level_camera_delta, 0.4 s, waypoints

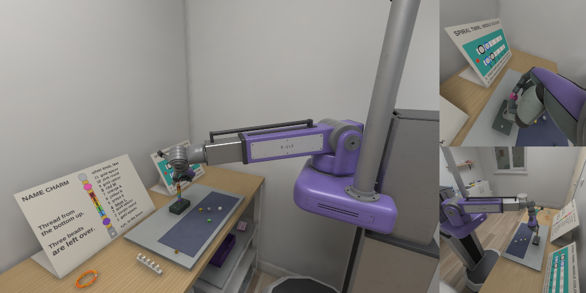R -192 441 852, -40 90 18, 46 3 89, 1, tips 18 32 104, 18 61 104, 7 34 82, -8 30 74, -17 32 66. Camera 1398, 0 30 95, 100 0 0

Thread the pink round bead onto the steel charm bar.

R500510500500500500501t500500500i500501500m500501501r500500500l500500501
